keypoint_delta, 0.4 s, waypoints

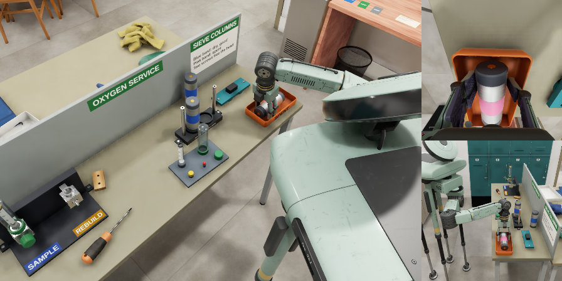R 238 933 923, 14 98 15, -71 0 70, 59. Base. Camera 961, 2 78 63, 100 -3 0

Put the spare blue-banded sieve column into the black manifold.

R500490499504501498498501504 B500500500
